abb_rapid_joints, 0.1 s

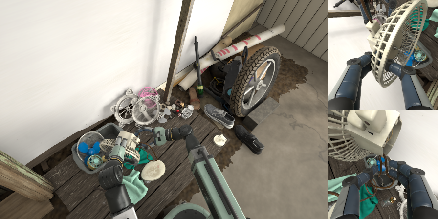R joints 24 85 33 71 -71 -27, 620 -185 411, 64 69 -33, 75 -49 45, 23, tips 0 -20 146, 12 20 147, -12 20 147. L joints -17 107 39 20 -62 -44, 609 -83 508, 58 -50 -65, -25 65 -72, 0, tips 0 -2 140, 12 -12 147, -12 -15 147. Torso joints 19. Camera 250 83 1340, 36 -43 -82, -68 -72 8
T_ROB_R: MoveAbsJ [24.0,85.2,32.9,71.5,-70.6,-26.6], vmax, fine, tool0;
T_ROB_R: g_MoveTo 22.9;
T_ROB_R: Set_thumb [0.0,-19.8,145.8];
T_ROB_R: Set_index [11.5,20.3,146.7];
T_ROB_R: Set_middle [-11.5,20.1,146.7];
T_ROB_L: MoveAbsJ [-17.4,107.5,38.8,20.2,-61.7,-44.4], vmax, fine, tool0;
T_ROB_L: g_MoveTo 0.0;
T_ROB_L: Set_thumb [0.0,-1.5,140.4];
T_ROB_L: Set_index [11.5,-12.1,147.0];
T_ROB_L: Set_middle [-11.5,-15.2,146.5];
Set_torso [19.5];

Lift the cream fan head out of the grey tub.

T_ROB_R: g_MoveTo 13.2;
T_ROB_R: Set_thumb [0.0,-13.9,145.8];
T_ROB_R: Set_index [11.5,15.3,146.7];
T_ROB_R: Set_middle [-11.5,15.1,146.7];
T_ROB_L: MoveAbsJ [-17.3,107.6,38.0,20.5,-61.7,-44.5], vmax, fine, tool0;
T_ROB_L: Set_thumb [0.0,-24.0,123.9];
T_ROB_L: Set_index [11.5,16.8,129.0];
T_ROB_L: Set_middle [-11.5,6.0,136.4];
